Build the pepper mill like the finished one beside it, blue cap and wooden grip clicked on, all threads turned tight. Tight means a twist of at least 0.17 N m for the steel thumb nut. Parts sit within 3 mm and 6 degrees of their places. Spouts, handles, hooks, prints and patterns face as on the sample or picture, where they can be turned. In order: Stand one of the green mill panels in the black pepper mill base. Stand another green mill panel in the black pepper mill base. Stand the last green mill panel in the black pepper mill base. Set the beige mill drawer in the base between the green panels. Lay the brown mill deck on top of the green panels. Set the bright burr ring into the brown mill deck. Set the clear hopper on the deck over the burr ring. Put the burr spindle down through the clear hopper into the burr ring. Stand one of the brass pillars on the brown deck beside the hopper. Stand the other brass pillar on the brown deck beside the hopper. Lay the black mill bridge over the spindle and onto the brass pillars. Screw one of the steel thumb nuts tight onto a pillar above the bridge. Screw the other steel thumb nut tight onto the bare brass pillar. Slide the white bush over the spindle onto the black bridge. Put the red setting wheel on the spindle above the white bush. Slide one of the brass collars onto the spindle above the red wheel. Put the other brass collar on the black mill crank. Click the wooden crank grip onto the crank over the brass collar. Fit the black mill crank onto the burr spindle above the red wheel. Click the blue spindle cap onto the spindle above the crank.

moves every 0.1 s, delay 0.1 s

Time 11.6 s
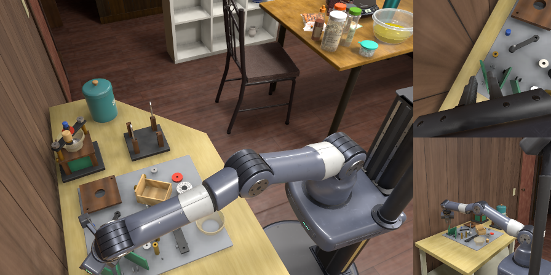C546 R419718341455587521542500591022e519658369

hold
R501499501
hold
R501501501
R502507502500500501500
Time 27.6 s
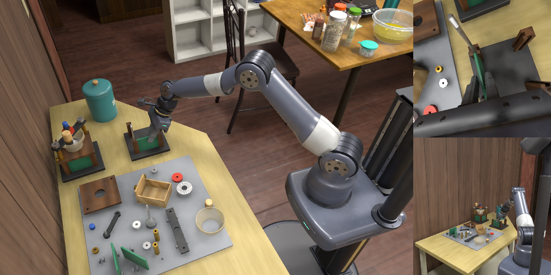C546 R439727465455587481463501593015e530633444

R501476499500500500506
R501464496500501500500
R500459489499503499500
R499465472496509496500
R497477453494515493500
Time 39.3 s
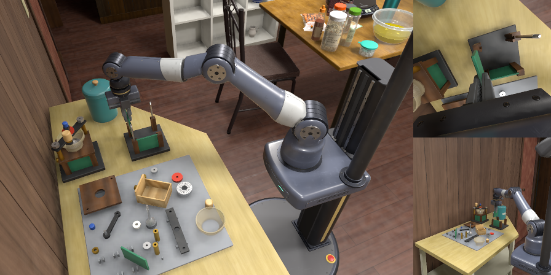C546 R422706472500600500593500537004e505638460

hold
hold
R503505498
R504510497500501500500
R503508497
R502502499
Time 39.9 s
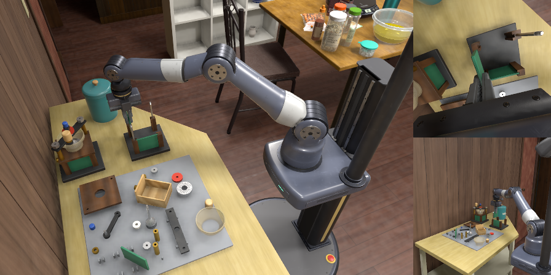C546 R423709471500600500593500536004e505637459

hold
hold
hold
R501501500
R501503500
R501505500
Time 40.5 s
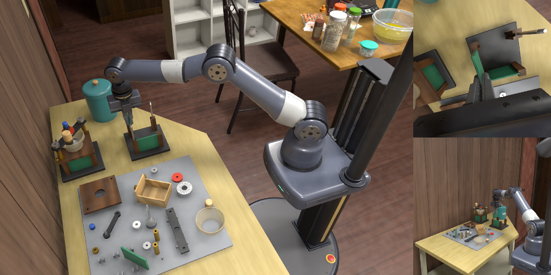C546 R423710471500600500593500536004e505637459

R501504500
R502502500
hold
hold
hold
R501508500
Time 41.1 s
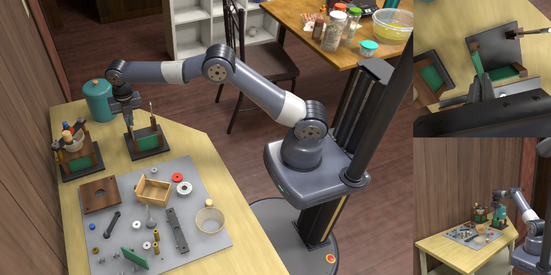C546 R423712471500600500593500536004e505637459

R501517500
R501522500
R501521501
R501521501
R501520500
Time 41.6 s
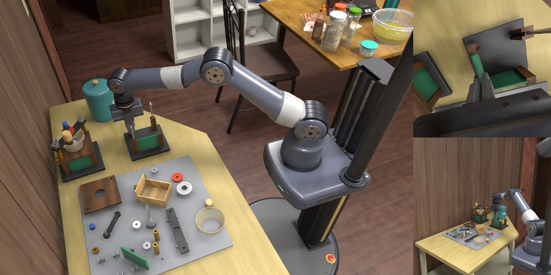C546 R423723471500600500593500536004e503641460

R502514500
R501508500
R501503500
R501501500
hold
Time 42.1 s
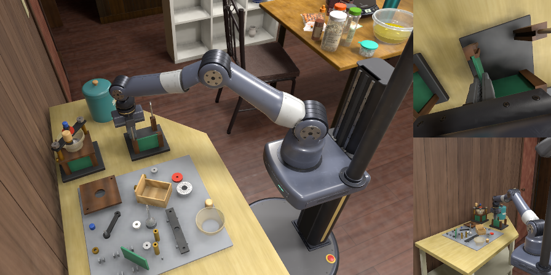C546 R423728471500600500593500536004e502642460

hold
R501499500500500500511
hold
hold
hold
hold
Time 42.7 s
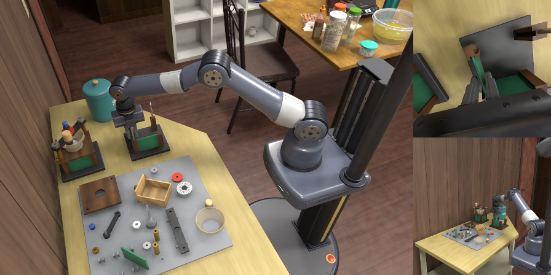C546 R423728471500600500593500536015e502642460

hold
hold
hold
hold
R502488500
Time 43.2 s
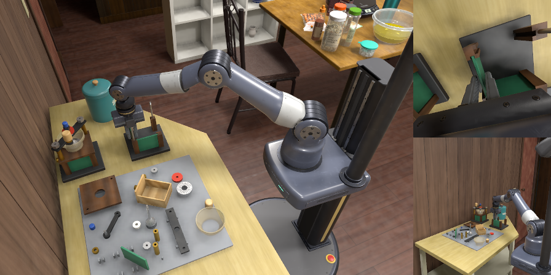C546 R423728471500600500593500536015e502642460

R502475500500500500506
R501461500
R501452500
R501444498
R502442493500498500500
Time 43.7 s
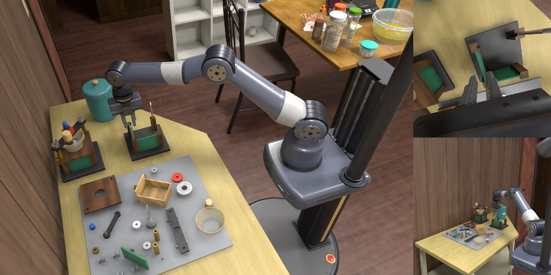C546 R423706470500600500593500536021e506636459

R506457474500495499500
R509476454500492499500
R510494442500490500500
R511506440500490500500
R512512439500490500500
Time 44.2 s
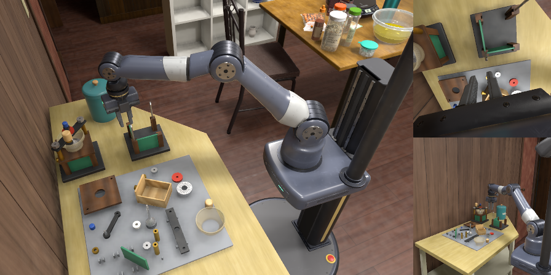C546 R427696447501600500587499549021e510629448

R511512440500490500500
R511512440499490500500
R511512440499490500500
R511512441500489500500
R511512440500489500500
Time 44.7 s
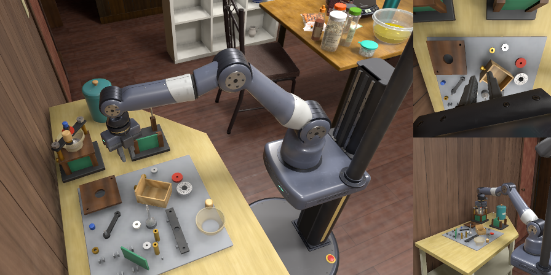C546 R432703414501600501576499565021e513628433

R511512440499490500500
R511512440499490501500
R511512439499489501500
R511512441500490500500
R511512441500490500500
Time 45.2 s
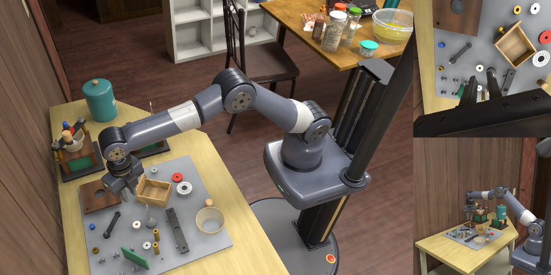C546 R438710381500600501562499579021e513635416

R510512441499490500500
R510512445499490500500
R509513450500491500500
R507514464500494500500
R505513478499496500500
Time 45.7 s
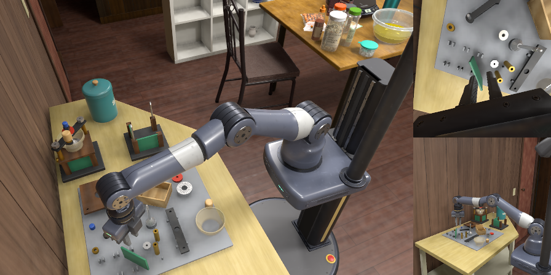C546 R443717353500600501548499588021e512650401

R502507492
R501501499
hold
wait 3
R500499502
hold
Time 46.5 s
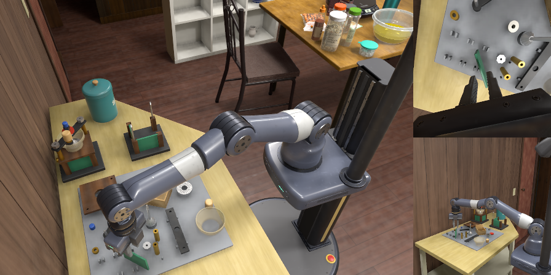C546 R443719351500600500546500589021e511652400

hold
R501499502
hold
R501500501
R500507501500498500500
R499515501500497500500
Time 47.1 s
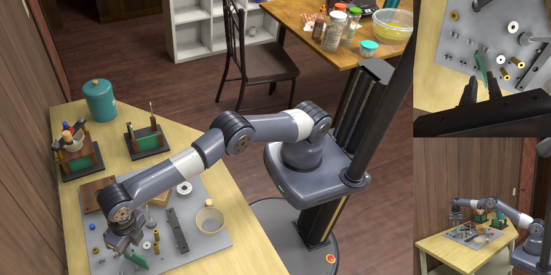C546 R443720351500600500546500589021e511652400

R499519502
R500518502
R500513501
R501509501
R501505501
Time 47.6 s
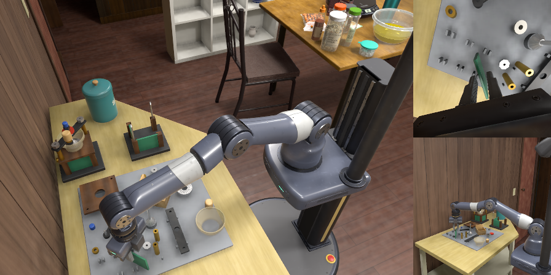C546 R442729351500600500544500590021e510656399

hold
hold
R500498502500499500479
hold
R501499501
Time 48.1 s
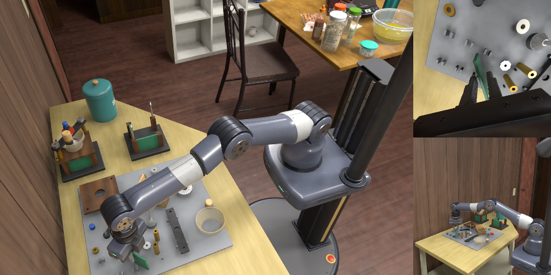C546 R442730351500600500543500590012e510656399

hold
hold
hold
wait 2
R501491501
R501481502
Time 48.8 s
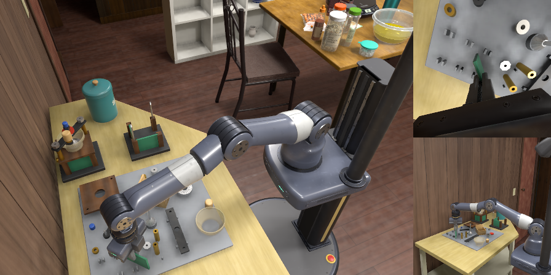C546 R442729351501600500543499590004e510655399

R500473502
R500469505
R499461513500498500500
R498454524500496500500
R497456537500494500500
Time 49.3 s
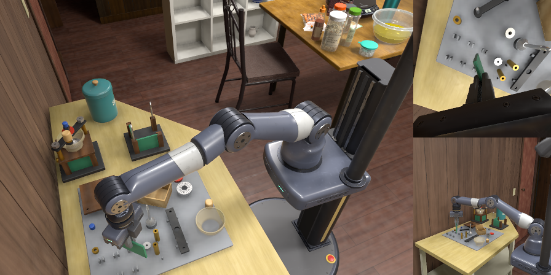C546 R442710356500600500540500591004e512647403

R496463548500492500500
R495473555500491500500
R495481558500491500500
R494486561500490500500
R494488562501490500500
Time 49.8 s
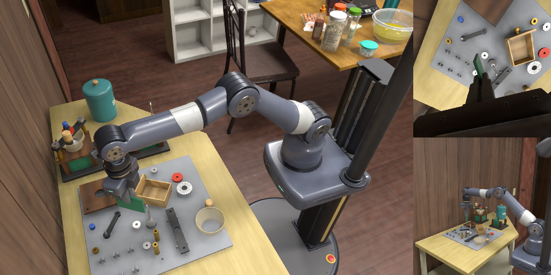C546 R439697385500600499525500597004e515630419

R494490561501490500500
R494490561500489501500
R495490561500489500500
R495490560501490500500
R494490560501490500500
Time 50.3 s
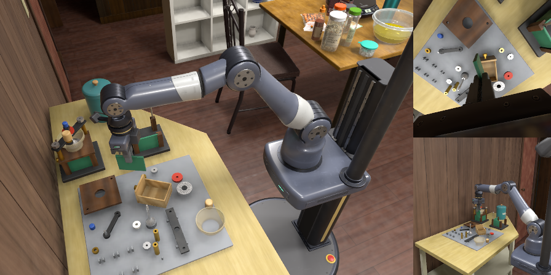C546 R435692417500600500505500600004e517623435

R495490561500490500500
R495490561500490500500
R495490560501490501500
R495490560501490500500
R495491560500489500500
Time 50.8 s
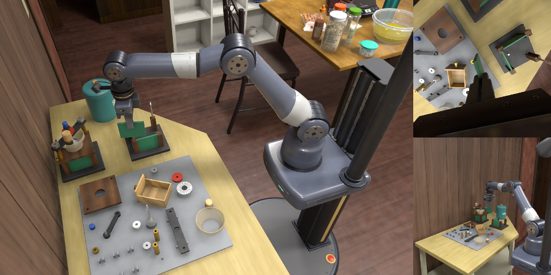C546 R432687449500600500486500599004e516623449

R494494561500489500500
R495498560501490500500
R495510558501491500500
R496522552500491500500
R497534539500493501500
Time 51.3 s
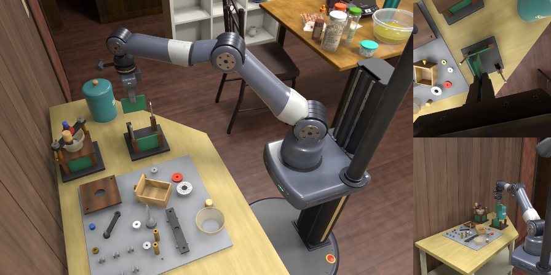C546 R428690481501600499468501595004e510631464

R499540525501496501500
R500535511501498500500
R500525504
R501513501
hold
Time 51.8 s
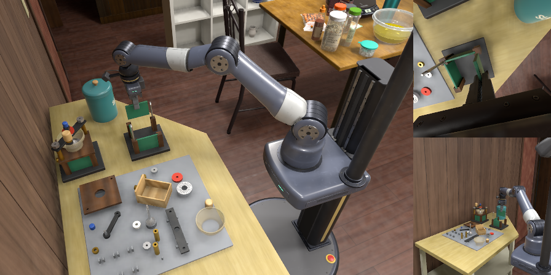C546 R427706488500600500464500593004e508635467

hold
hold
hold
R502499498
hold
hold
